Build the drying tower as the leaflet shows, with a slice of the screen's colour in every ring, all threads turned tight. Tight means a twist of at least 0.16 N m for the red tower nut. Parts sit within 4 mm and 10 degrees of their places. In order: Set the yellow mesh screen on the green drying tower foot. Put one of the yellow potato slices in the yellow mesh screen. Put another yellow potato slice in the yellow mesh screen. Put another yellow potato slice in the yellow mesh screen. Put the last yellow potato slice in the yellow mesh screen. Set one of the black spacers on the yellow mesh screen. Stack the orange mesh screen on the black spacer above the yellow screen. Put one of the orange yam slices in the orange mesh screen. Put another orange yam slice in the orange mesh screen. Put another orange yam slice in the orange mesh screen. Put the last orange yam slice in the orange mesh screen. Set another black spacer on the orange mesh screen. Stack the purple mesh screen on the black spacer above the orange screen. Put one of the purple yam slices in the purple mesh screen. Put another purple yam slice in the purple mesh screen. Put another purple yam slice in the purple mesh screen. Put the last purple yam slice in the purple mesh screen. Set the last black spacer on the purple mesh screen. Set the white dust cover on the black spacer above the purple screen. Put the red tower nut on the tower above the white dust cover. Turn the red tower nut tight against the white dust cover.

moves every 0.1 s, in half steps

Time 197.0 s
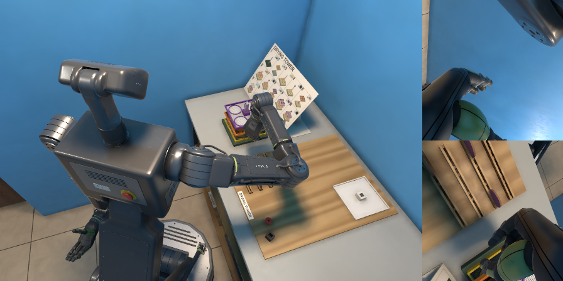C550 R554733450539580546435559451010t515529624i515565625m507543572r490541565l478539559e563686372 L356786351466425444508438578096t515512623i521394624m504394625r487393622l472396602e369734405

R535522421487516531500m499500502
R530514430483516529500
R528510438481516528500m500500501
R527508444480516526500
R527506446480518526500
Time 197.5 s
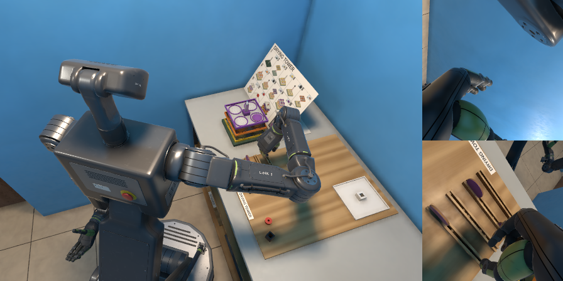C550 R562738431520594528416531456010t515529624i515565625m506543574r490540566l478539560e566681358 L356786351466425444508438578096t515512623i521394624m504394625r487393622l472396602e369734405

R525504448480518526500
R525504446480518526500
R527502444482518524500
R527504444486516521500
R518508455493510513500
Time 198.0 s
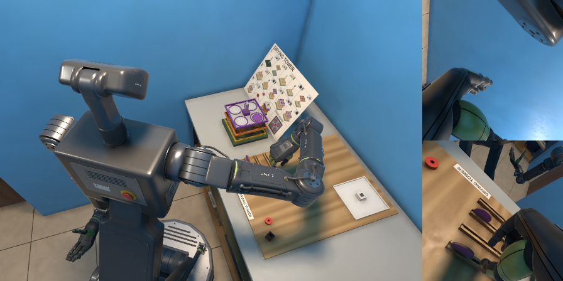C550 R568739415500599510405503468010t515529624i515565625m506543574r490540566l478539560e566678354 L356786351466425444508438578096t515512623i521394624m504394625r487393622l472396602e369734405

R511512469495504506500
R503508486
hold
R498498500
hold
